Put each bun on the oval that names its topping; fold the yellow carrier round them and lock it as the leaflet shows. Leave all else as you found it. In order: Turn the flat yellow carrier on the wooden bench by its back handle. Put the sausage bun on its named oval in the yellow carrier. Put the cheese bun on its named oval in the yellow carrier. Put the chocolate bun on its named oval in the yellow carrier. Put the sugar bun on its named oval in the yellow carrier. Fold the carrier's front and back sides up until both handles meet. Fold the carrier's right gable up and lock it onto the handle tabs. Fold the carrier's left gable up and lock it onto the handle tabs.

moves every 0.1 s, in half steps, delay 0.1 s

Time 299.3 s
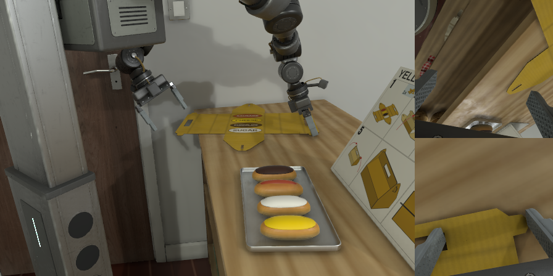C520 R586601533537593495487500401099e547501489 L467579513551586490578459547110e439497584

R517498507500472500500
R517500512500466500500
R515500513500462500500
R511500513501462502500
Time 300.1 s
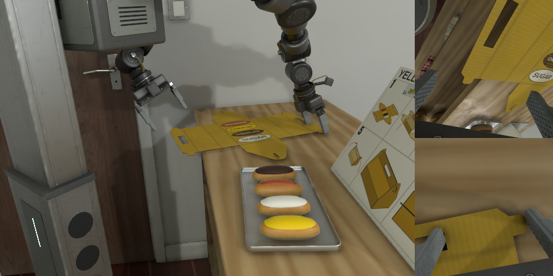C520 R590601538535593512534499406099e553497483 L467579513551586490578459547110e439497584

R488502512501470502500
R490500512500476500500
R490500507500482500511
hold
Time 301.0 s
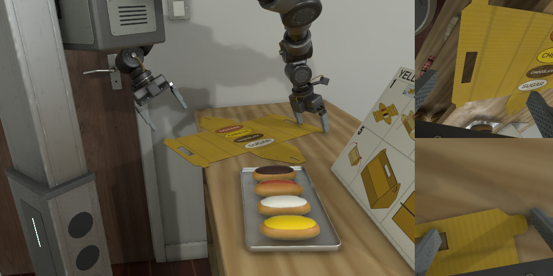C520 R588602540532593519551500414110e555497481 L467579513551586490578459547110e438497584

R497436493500500500460
R488418466500500500460
R473426431499502503460
R464448402498510510469
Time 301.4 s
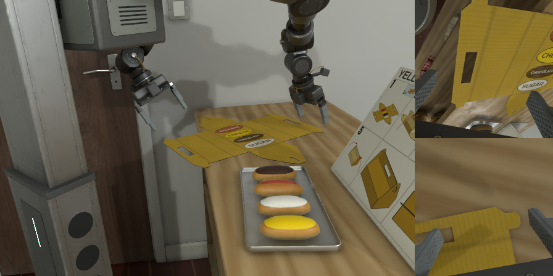C520 R586590537532593519551500414090e564486473 L467579514551586490578459547110e438497584

R457470388496518515500
R454488382495522518500e537478415
R451492381496522520500e531482414
R451494381496520520500
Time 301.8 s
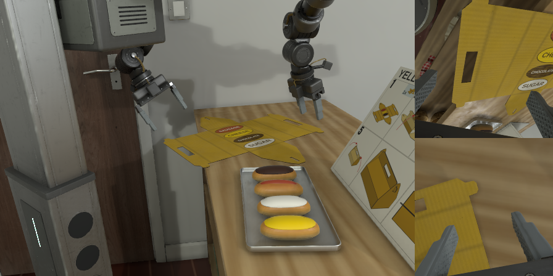C520 R578584515526596514541502409066e572481455 L467579513551586490578459547110e438497584

R450496380494520519500
R450496380494520519500
R450498380495520518500
R453498381495520518500e509494400
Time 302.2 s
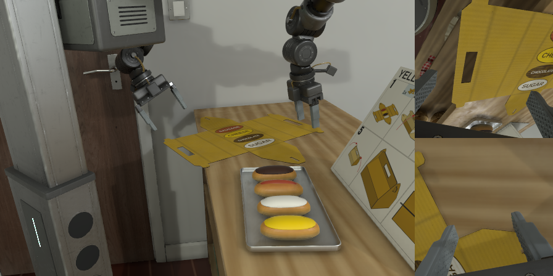C520 R569583493516598509528504404066e575479437 L467579513551586490578459547110e438497584

R451498381495520518500e504492403
R452498383495518518500e498492401
R449498382494518516500
R452498383494518516500
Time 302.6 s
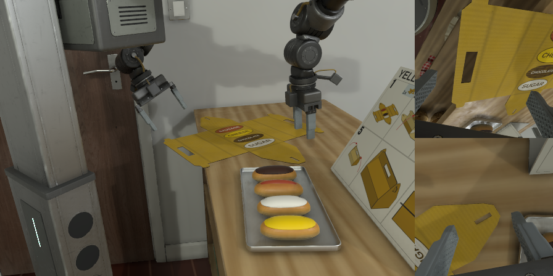C520 R559583470505600505515504401066e575478417 L467579513551586490578459547110e438497584

R451498381494518516500
R452498383497518517500
R451496386497518517500
R456496397496516515500
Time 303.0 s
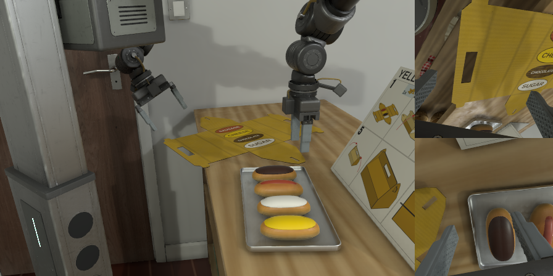C520 R550582447495600502503502400066e570478395 L467579513551586490578459547110e438497584

R462496412495514513500
R471496432496512511500
R480496454499508507500
R490498476500504504500
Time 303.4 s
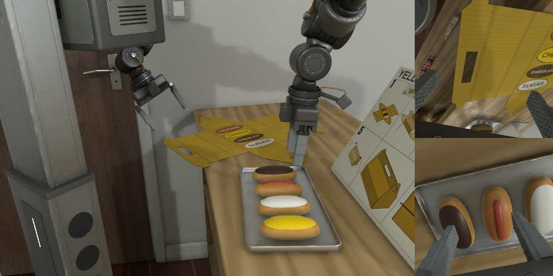C520 R543581431487599501493500400066e563476381 L467579513551586490578459547110e438497584

R496500491
hold
R500500500
hold
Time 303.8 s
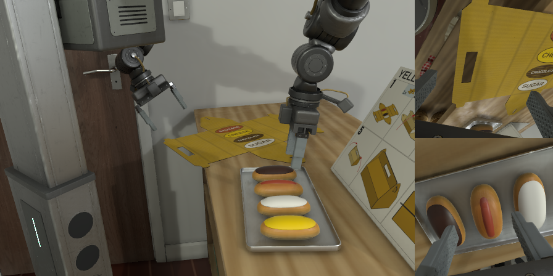C520 R543581429486599501492500400066e563476379 L467579513551586490578459547110e438497584

R497506499
R493520499499502498500
R490532498499504498500
R488538497500506500500
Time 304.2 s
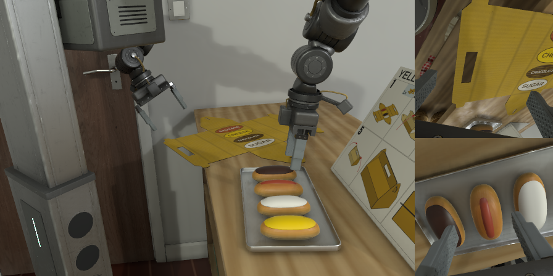C520 R542584429486599501492500400066e563478381 L467579513551586490578459547110e438497584

R484546499
R478558500
R474560502
R476554501
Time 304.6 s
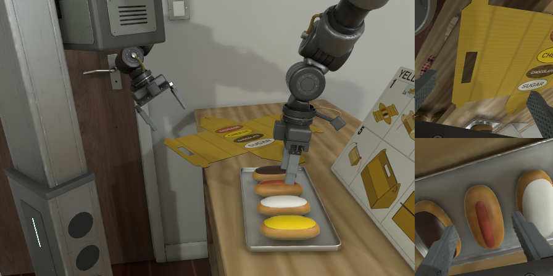C520 R538593428486599501489500401066e566483386 L467579513551586490578459547110e438497584

R483538502
R490518503
hold
R500500500
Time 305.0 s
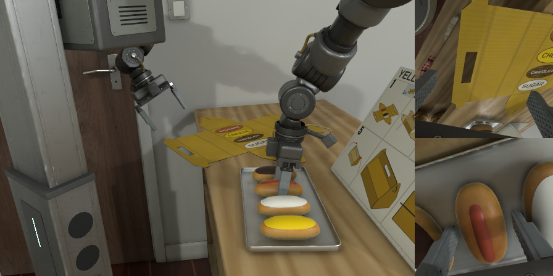C520 R535600429486599501489500401066e566486389 L467579513551586490578459547110e438497584

R500500500500502500474
hold
hold
hold
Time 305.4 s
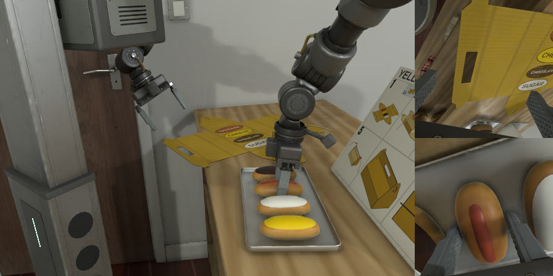C520 R535600429486599501488500401041e566486389 L467579513551586490578459547110e438497584

hold
hold
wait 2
R500468500
R499438507
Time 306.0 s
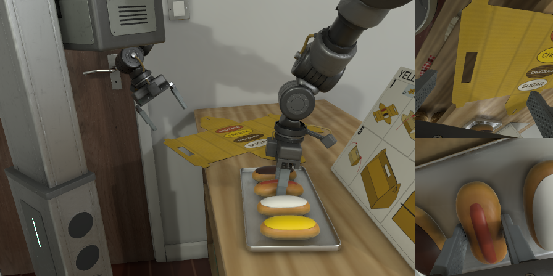C520 R535598429486599501489500401040e566485388 L467579513551586490578459547110e438497584

R494420534
R488428566500498500500
R482452596500490500500
R482480613498482501500
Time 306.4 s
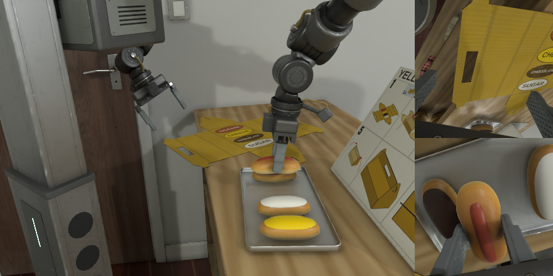C520 R533585439486599502491500400040e569482394 L466579513551586490578459547110e438497584

R480496619498478501500
R480500619500478500500
R479500617500480500500e515512650
R476500616500480500500
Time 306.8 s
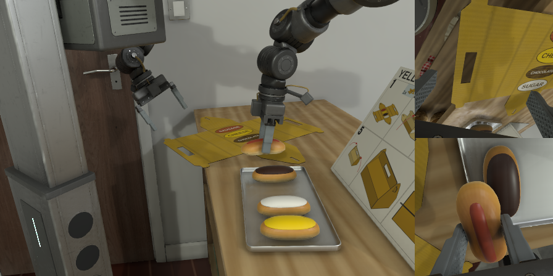C520 R530585462486599499505500400040e575486423 L467579513551586490578459547110e438497584

R479498617500480500500
R479498617500482500500
R480500619500482500500
R479500617500482500500
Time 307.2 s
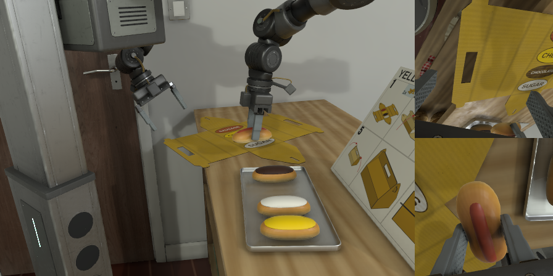C520 R526585485486599497518499402040e572487448 L467579513551586490578459547110e439496584

R478500615502482499500
R478498615502482499500e459496609
R481498616502480499500e454492607
R481498616500480500500e448492603
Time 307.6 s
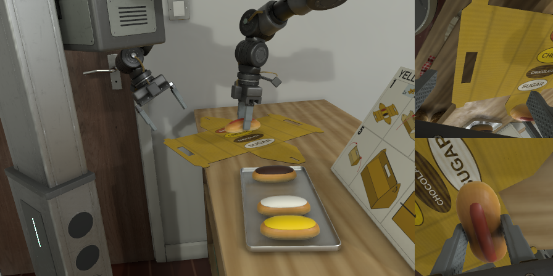C520 R521585508487599495530500405040e565487470 L467579513551586490578459547110e439497584

R481500616500480500500e443496597
R479500617500480500500e434498597
R479500617502480499500e429496592
R480500614502480499500e423496589
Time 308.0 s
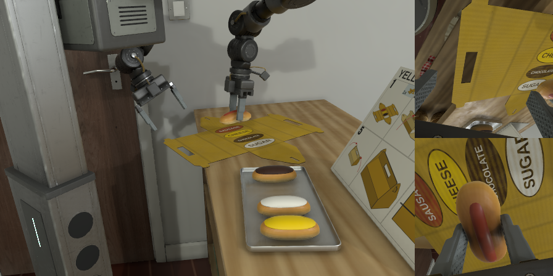C520 R517585530487599493543499410040e552486489 L467579513551586490578459547110e438497584

R482510600502484499500e422502578
R487518582
R489524561502496499500
R495524540
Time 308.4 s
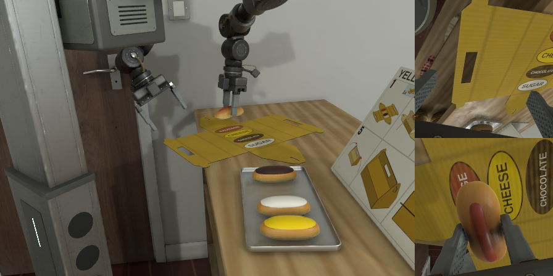C520 R514588548488599492550499413040e538488502 L466579513551586490578459547110e438497584

R497516521
hold
hold
hold
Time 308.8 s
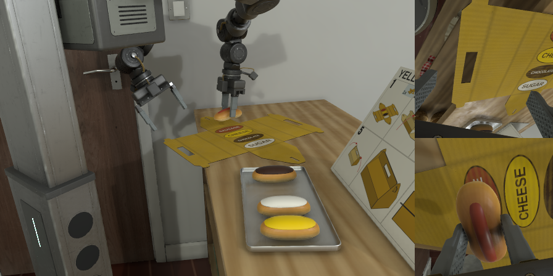C520 R514590550488599493550500413040e535489504 L467579513551586490578459547110e438497584

R500524500
R502548499
R501560497
R502548499500500500514
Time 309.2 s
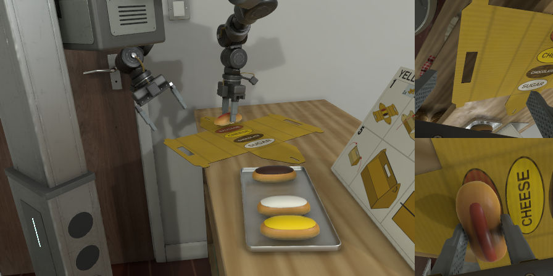C520 R514597550488599493550500413040e532494504 L467579513551586490578459547110e438497584

R500528500
hold
hold
R499500498
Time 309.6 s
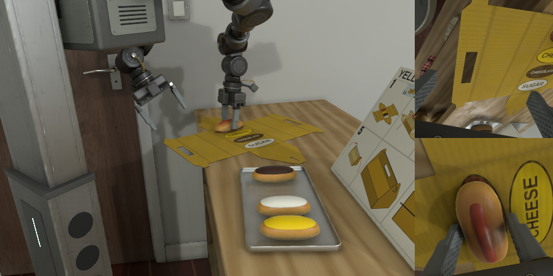C520 R514601550488599493550500413054e530497505 L467579513551586490578459547110e438497584

hold
R500500500
hold
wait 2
R499468498
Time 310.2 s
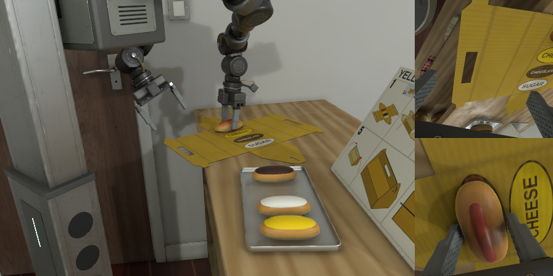C520 R514601550488599493550500413054e530497505 L467579513551586490578459547110e438497584

R501436493500500500512
R508418465
R512428429500502500500
R523448400500508500500
